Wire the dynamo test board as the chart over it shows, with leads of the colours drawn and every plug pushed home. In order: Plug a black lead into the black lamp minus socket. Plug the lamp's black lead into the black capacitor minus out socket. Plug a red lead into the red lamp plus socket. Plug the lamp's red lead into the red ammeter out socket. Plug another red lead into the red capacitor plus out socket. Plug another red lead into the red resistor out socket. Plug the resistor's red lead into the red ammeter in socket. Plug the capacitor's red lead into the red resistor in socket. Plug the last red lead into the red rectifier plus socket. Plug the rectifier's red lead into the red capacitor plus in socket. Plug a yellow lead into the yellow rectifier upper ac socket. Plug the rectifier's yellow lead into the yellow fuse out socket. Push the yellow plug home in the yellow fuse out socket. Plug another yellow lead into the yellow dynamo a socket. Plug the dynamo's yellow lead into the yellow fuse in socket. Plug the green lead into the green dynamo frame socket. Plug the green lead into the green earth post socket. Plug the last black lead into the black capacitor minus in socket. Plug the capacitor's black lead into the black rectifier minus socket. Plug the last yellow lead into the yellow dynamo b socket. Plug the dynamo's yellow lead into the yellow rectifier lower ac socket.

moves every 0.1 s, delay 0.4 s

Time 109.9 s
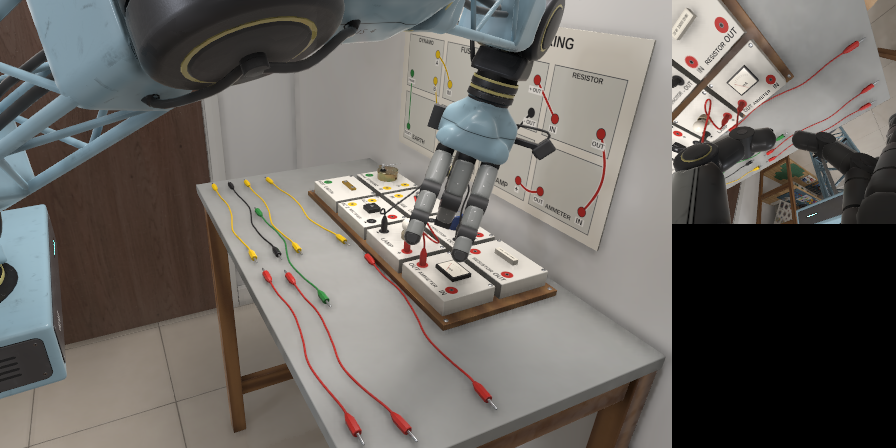C527 R539579413478598498467491406018t500478658i530624657m500520660r470625657e484496327

R478535450492519489500
R478535450491519490500
R480532454490517491500e483484501
R483528460491515493500e491490504
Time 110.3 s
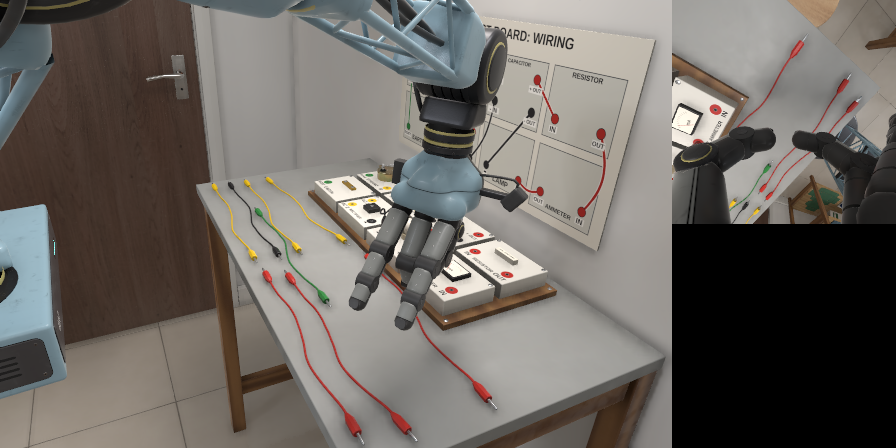C527 R531590394494600494444492418018t500478658i530624657m500520660r470625657e467485312

R488523472493511496500e499495505
R494517485496506498500
R497510494498503499500
hold
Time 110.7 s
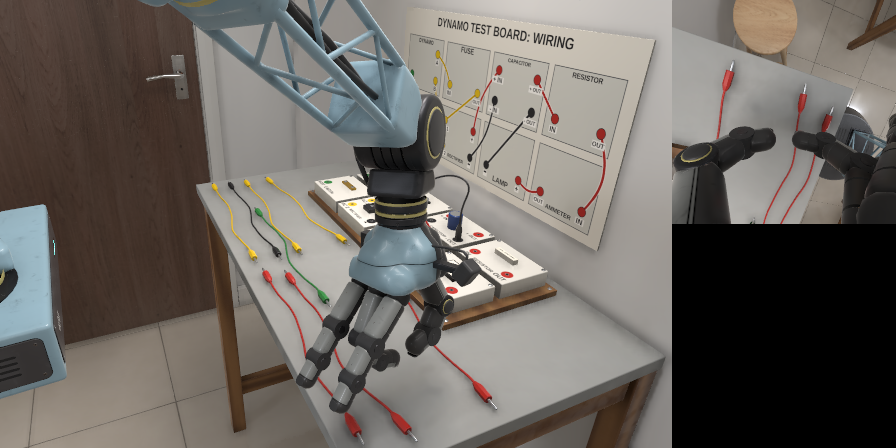C527 R521607370507598480420493440018t500478658i530624657m500520660r470625657e455476309

hold
hold
R504506495
R506512491
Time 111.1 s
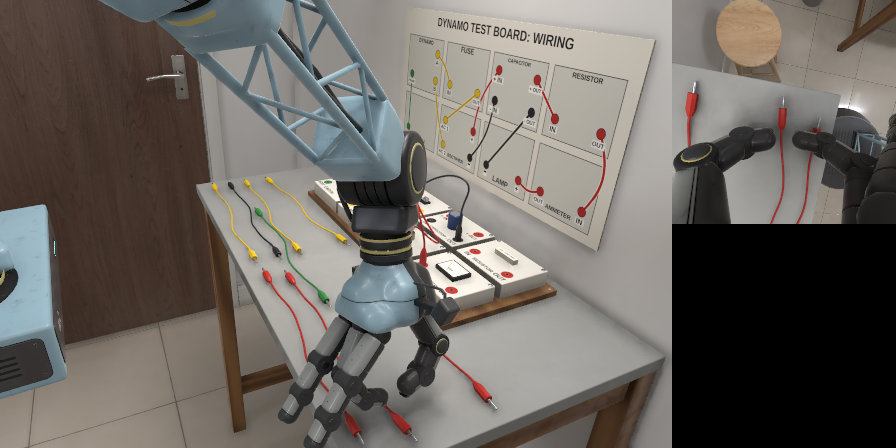C527 R519613363508596475415493448018t500478658i530624657m500520660r470625657e455475310

R505513491500501500500
R503512494
R501511498
R500510500
